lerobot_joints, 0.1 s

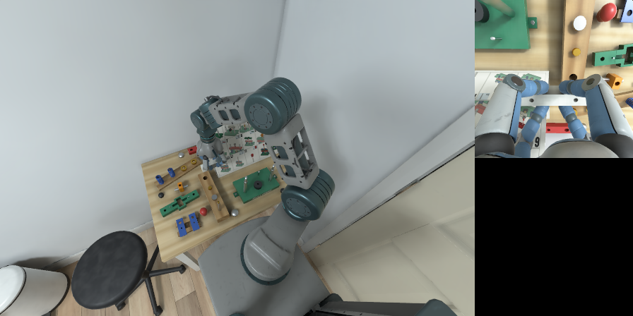R joints 69 -92 28 102 0 50 -22, 488 -1 140, 0 0 -100, 72 70 0, 31, tips 0 -25 156, 25 0 156, 0 25 156, -25 0 156. Torso joints 590. Base. Head -28 52. Camera 7 128 795, 54 -29 -79, -47 -88 0
{"j1.pos": 68.6, "j2.pos": -91.6, "j3.pos": 27.7, "j4.pos": 101.9, "j5.pos": 0.4, "j6.pos": 50.1, "j7.pos": -21.7, "grip.pos": 19, "thumb_x.pos": 0.0, "thumb_y.pos": -24.9, "thumb_z.pos": 155.8, "index_x.pos": 24.8, "index_y.pos": 0.0, "index_z.pos": 156.2, "middle_x.pos": 0.0, "middle_y.pos": 25.2, "middle_z.pos": 156.2, "ring_x.pos": -25.3, "ring_y.pos": 0.0, "ring_z.pos": 156.1, "t1.pos": 589.8, "forward.pos": 0.0, "left.pos": 0.0, "turn_left.pos": 0.0, "pan.pos": -28.0, "tilt.pos": 51.9}

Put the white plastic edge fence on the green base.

{"j1.pos": 74.9, "j2.pos": -92.9, "j3.pos": 22.5, "j4.pos": 109.4, "j5.pos": 0.9, "j6.pos": 48.2, "j7.pos": -26.5, "grip.pos": 10, "thumb_x.pos": 0.0, "thumb_y.pos": -15.0, "thumb_z.pos": 151.3, "index_x.pos": 7.7, "index_y.pos": 0.0, "index_z.pos": 147.8, "middle_x.pos": 0.0, "middle_y.pos": 5.7, "middle_z.pos": 147.0, "ring_x.pos": -8.1, "ring_y.pos": 0.0, "ring_z.pos": 147.8, "t1.pos": 589.8, "forward.pos": 0.0, "left.pos": 0.0, "turn_left.pos": 0.0, "pan.pos": -27.8, "tilt.pos": 51.9}
